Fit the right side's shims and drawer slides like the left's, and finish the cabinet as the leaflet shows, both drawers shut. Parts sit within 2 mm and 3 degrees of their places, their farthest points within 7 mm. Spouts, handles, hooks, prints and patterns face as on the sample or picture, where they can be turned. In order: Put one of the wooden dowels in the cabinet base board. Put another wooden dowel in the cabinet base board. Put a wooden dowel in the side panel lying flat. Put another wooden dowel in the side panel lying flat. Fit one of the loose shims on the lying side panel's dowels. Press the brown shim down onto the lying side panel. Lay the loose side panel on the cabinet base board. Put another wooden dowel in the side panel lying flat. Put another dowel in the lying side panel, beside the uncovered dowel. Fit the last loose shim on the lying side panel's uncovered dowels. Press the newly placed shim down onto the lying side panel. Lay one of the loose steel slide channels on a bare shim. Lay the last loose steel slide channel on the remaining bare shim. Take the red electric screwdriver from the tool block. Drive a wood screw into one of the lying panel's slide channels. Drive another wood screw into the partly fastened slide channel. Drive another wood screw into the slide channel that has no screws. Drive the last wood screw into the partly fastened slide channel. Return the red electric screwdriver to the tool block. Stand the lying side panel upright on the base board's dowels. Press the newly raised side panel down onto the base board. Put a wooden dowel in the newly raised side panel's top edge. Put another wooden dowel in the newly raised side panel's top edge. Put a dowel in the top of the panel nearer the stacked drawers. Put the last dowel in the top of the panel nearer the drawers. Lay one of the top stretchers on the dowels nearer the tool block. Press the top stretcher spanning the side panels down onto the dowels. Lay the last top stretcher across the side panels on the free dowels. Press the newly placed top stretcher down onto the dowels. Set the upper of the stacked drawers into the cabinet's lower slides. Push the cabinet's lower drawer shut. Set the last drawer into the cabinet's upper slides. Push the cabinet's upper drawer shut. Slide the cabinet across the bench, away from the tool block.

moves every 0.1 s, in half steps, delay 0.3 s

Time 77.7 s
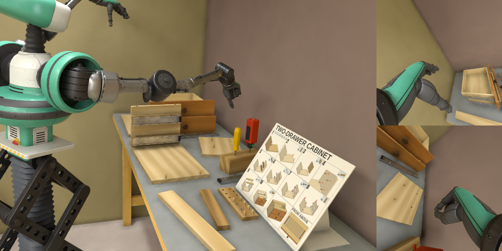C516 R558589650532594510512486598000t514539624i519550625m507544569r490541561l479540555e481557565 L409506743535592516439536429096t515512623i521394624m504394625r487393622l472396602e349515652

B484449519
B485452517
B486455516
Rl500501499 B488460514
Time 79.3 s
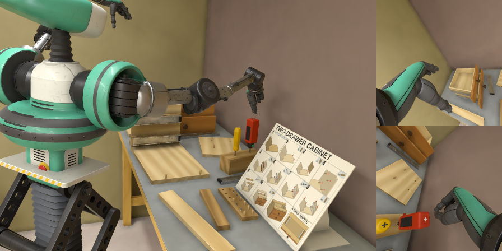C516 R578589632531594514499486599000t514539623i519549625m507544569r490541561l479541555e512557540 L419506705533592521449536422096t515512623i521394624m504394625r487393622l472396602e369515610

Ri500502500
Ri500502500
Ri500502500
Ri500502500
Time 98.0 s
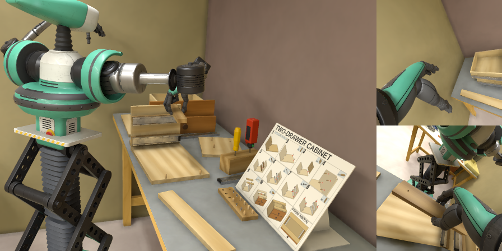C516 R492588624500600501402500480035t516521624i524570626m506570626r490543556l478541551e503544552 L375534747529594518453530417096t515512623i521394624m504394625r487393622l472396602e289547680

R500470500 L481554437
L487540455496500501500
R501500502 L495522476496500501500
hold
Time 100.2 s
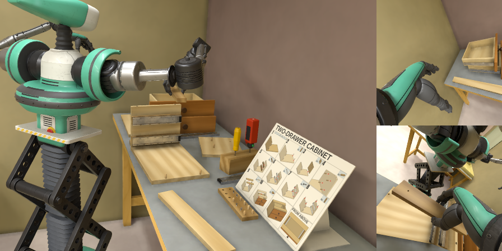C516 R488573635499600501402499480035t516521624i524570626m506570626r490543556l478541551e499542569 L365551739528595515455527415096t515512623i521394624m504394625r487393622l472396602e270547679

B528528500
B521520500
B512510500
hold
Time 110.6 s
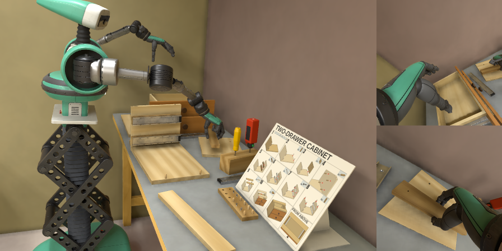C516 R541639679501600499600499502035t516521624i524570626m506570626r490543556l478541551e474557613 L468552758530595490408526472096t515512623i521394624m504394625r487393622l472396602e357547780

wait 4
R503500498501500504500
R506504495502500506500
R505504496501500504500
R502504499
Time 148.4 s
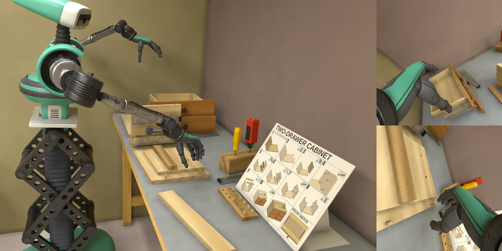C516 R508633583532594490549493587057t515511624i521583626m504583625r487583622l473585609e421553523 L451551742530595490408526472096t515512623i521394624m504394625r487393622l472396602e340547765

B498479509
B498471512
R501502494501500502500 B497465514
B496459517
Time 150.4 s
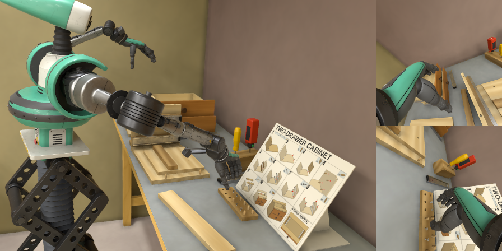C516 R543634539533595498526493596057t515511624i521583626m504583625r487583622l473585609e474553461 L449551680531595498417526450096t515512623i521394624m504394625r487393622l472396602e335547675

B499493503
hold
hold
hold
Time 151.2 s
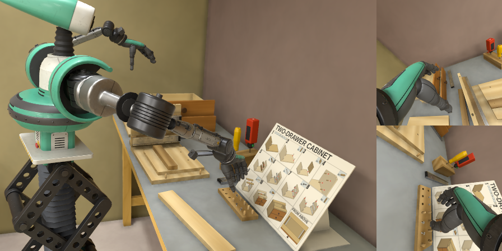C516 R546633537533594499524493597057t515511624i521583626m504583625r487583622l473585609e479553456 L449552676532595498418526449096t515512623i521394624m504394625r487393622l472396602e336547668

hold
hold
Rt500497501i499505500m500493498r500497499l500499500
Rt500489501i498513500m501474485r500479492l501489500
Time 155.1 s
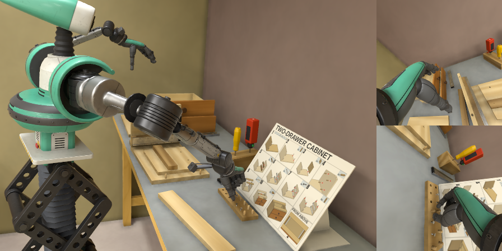C516 R547646537533594499524493597007t515531625i515563626m507544574r490540566l479539559e483555461 L449551676531595498418526449096t515512623i521394624m504394625r487393622l472396602e336547668

hold
R499500498
hold
hold
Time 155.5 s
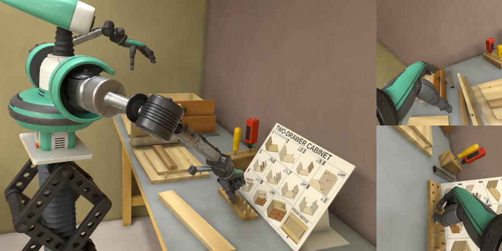C516 R547647537533594499524493597007t515531625i515563626m507544574r490540566l479539559e483555461 L449551676531595498418526449096t515512623i521394624m504394625r487393622l472396602e336547668

Rt500504500i500497500
Rt500506500i500495500
Rt500506500i501495500
Rt500506500i501494500
Rt500506500i501494500
Rt500503499i500497499
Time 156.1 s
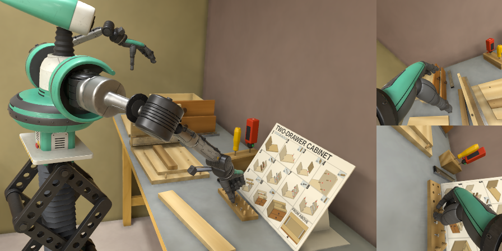C516 R547647537533594499524493597000t515536625i516558626m507544574r490540566l479539559e483555461 L449551676531595498418526449096t515512623i521394624m504394625r487393622l472396602e336547668

Rt501507497i501493497m500500498r500500498l500500499
Rt501508497m500500497r500500497l500500497
Rt501510497i501491497m500500497r500500497
Rm500500497r500500497l501500497
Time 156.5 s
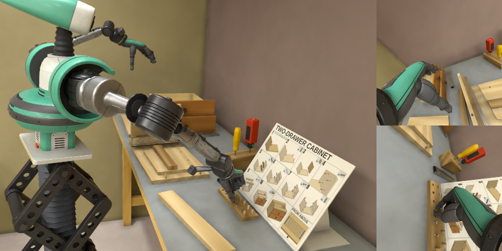C516 R547647537533594499524493597000t515538625i516556626m507544574r490540566l479539559e483555461 L449551676532595498418526449096t515512623i521394624m504394625r487393622l472396602e336547668

Rm500500497r500500497
Rm500500497r500500497l501501498
Rm500500497r500500497l500500498
hold
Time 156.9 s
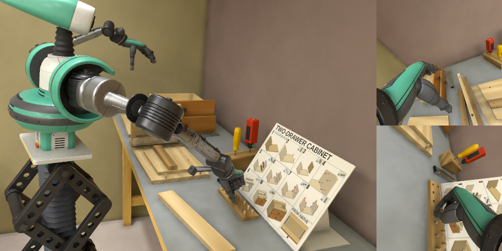C516 R547647537533594499524493597000t515538625i516556626m507544570r490540562l479539556e483555461 L449551676531595498418526449096t515512623i521394624m504394625r487393622l472396602e336547668

Rm500500497r500501498l500501498
hold
hold
R500498500m500500499r499501499
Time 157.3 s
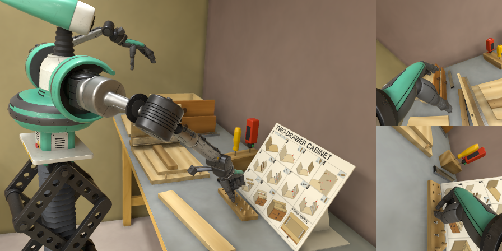C516 R547647537533594499524493597000t515538625i516556626m507544567r490540559l479540553e483555461 L449551676531595498418526449096t515512623i521394624m504394625r487393622l472396602e336547668

R500492500
R500484500
R500476503
R497470510
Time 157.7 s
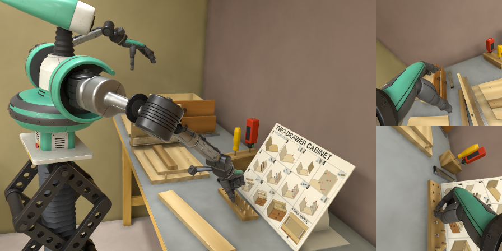C516 R547647537533594499524493597000t515538625i516556626m507544565r490541558l479541552e483555461 L449551676531595498418526449096t515512623i521394624m504394625r487393622l472396602e336547668

R489472528
R479478546
R469482568
R461484584
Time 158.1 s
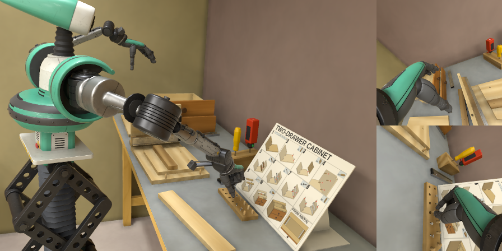C516 R546641539533594499524493597000t515538625i516556626m507544565r490541558l479541552e482554460 L449551676532595498418526449096t515512623i521394624m504394625r487393622l472396602e336547668

R455486596
R451488599
R451490601
R451490601
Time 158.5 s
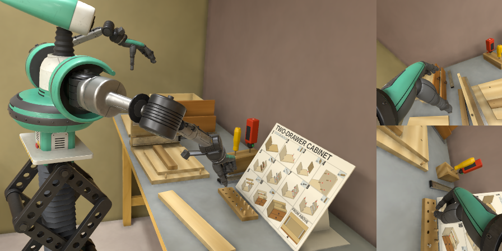C516 R538638558533594498524493597000t515538625i516556626m507544565r490541558l479541552e486555465 L449551676531595498418526449096t515512623i521394624m504394625r487393622l472396602e336547668

R451490601e534512569
R451490601
R453490600
R453490600
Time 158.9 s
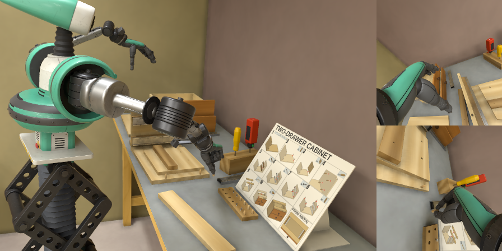C516 R528636579533594498525493597000t515538625i516556626m507544565r490541558l479541552e493559478 L449551676531595498418526449096t515512623i521394624m504394625r487393622l472396602e336547668

R453490600
R451490601e514510592
R453492600e507508597
R453490600e500508597
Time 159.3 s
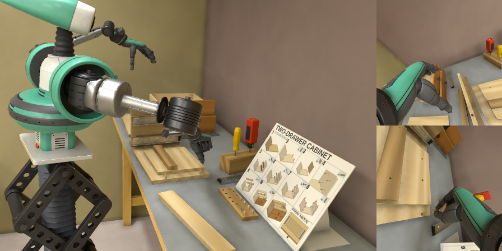C516 R519634600533594498525494597000t515538625i516556626m507544565r490541558l479541552e498562495 L449551676531595498418526449096t515512623i521394624m504394625r487393622l472396602e336547668

R453490600e493510598
R451492599e487510597
R453494595e481512592
R457498587e476512585
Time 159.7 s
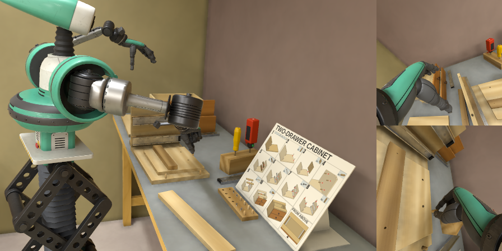C516 R510632618534594497525494597000t515538625i516556626m507544565r490541558l479541552e499564515 L449551676531595498418526449096t515512623i521394624m504394625r487393622l472396602e336547668

R465504571e474510569
R474512552e477512552
R487520530
R496526508
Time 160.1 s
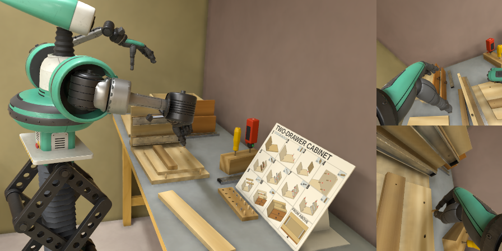C516 R502632636534594497525494597000t515538625i516556626m507544565r490541558l479541552e494566533 L449551676531595498418526449096t515512623i521394624m504394625r487393622l472396602e336547668

R502518499
hold
hold
hold
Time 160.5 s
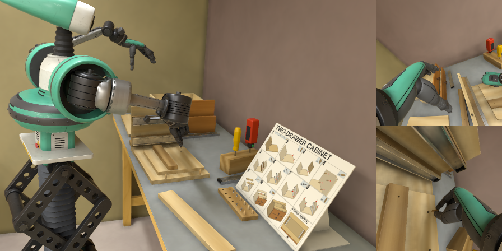C516 R501637640534594498524494597000t515538625i516556626m507544565r490541558l479541552e492569537 L449551676531595498418526449096t515512623i521394624m504394625r487393622l472396602e336547668

R499508498
R499514498503500500500
R499514498
hold
R500502500
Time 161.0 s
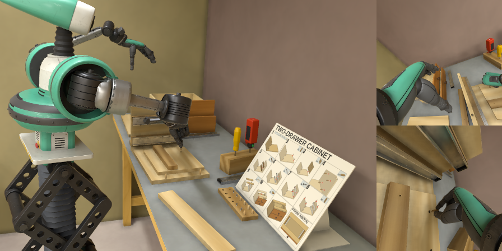C516 R500639640534594499524492597000t515538625i516556626m507544565r490541558l479541552e492570537 L449551676532595498418526449096t515512623i521394624m504394625r487393622l472396602e336547668

hold
hold
hold
R502500499498500501500
hold
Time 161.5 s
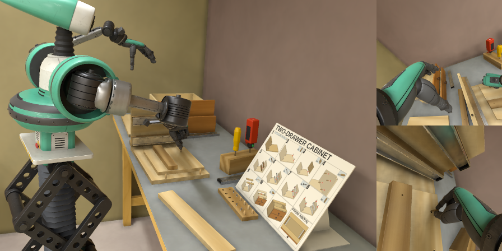C516 R500639640534594499524492597000t515538625i516556626m507544565r490541558l479541552e491571537 L449551676532595498418526449096t515512623i521394624m504394625r487393622l472396602e336547668

R502500499
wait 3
R500500500
R500502500
R500504500
R500504500
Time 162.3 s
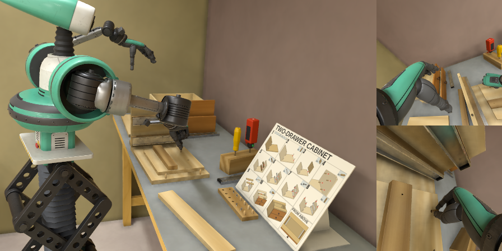C516 R501639640534594498524493597000t515538625i516556626m507544565r490541558l479541552e491571537 L449551676531595498418526449096t515512623i521394624m504394625r487393622l472396602e336547668

hold
hold
R499500498
hold
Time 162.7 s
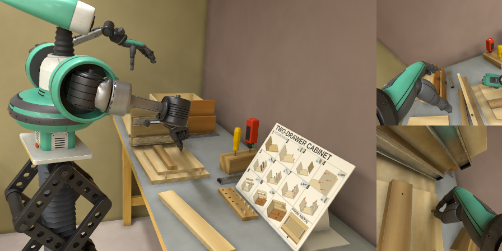C516 R501640640534594498524493597000t515538625i516556626m507544565r490541558l479541552e491571537 L449551676531595498418526449096t515512623i521394624m504394625r487393622l472396602e336547668

hold
R500500500
R500502500
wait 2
R500504500
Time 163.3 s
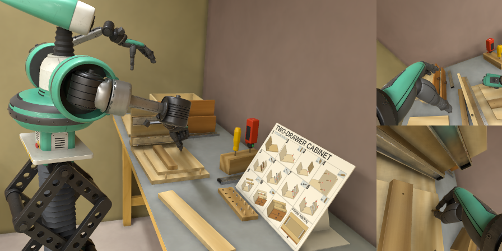C516 R500640640534594498524493597000t515538625i516556626m507544565r490541558l479541552e491571537 L449551676532595498418526449096t515512623i521394624m504394625r487393622l472396602e336547668

R500506500
R500508500
R500510500
hold
hold
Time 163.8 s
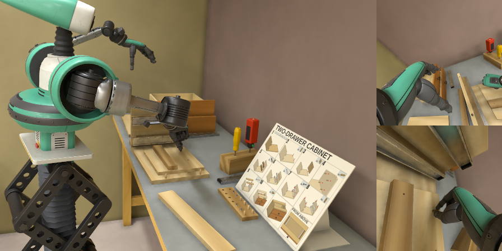C516 R500641640534594498524493597000t515538625i516556626m507544565r490541558l479541552e491572537 L449551676532595498418526449096t515512623i521394624m504394625r487393622l472396602e336547668

hold
R502500499t502507498i501492498r500501500
R502496499t502506498i501494498m500500501r500501501l500500501
R503492500i501494498m500500502
R502486499t502505499m500500503r500500502l500499502
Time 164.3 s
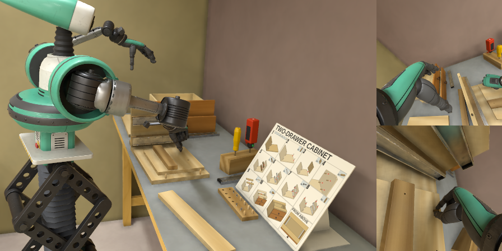C516 R500641640534594498524493597000t514539625i516556626m507544565r490541558l479541552e491572537 L449551676532595498418526449096t515512623i521394624m504394625r487393622l472396602e336547668

R500480500t501505499i501495499r500499502
R500478500m500499502r500499502l501499502
Rt499503499i500499500m500499502r500499502
R500494500i500498499l501500502
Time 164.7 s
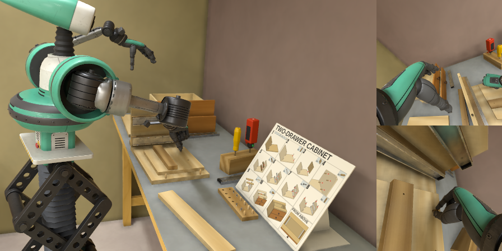C516 R500640640534594498524493597000t516539625i516555625m507544567r490542559l478540554e491571537 L449552676531595498418526449096t515512623i521394624m504394625r487393622l472396602e336547668

Ri500498499m500500502r500500501l500500501
Rr500500501l500500501
hold
hold
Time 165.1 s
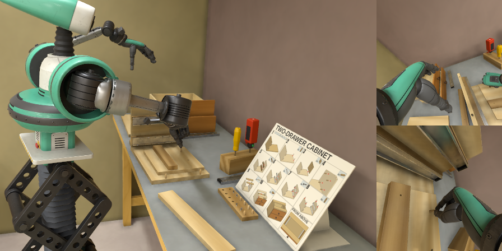C516 R500637640534594498524493597000t516541624i516554625m507543570r490541562l479540556e492570537 L449551676531595498418526449096t515512623i521394624m504394625r487393622l472396602e336547668

R508488484t500501500i500499500r500500501e511486484
R521478464t500496500i500503500m500500502r500500502l500500501e520476467
R536480438t499492500i499507500m499500503l500500502
R548492417t499491500i499508500m499500503r500500502
R553500403500500500500r500500502l500500502
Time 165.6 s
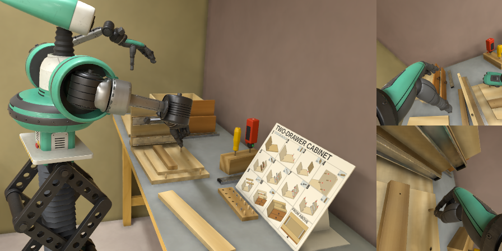C516 R502635637534594498524493597000t516540624i516554625m507543571r490541563l479540557e494568533 L449552676532595498418526449096t515512623i521394624m504394625r487393622l472396602e336547668

R555502399m500500501e518486404
R555504399e511482404
R556502401e504482405
R555504399e498484407
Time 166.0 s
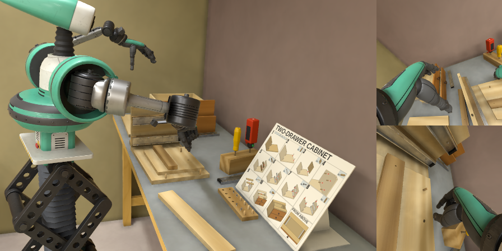C516 R512634618534594499524493597006t515532624i516561625m506544574r490541566l478539559e499565515 L449551676532595498418526449096t515512623i521394624m504394625r487393622l472396602e336547668

R555504399e493482410
R557504400e487482415
R557502400e482480419
R557502400
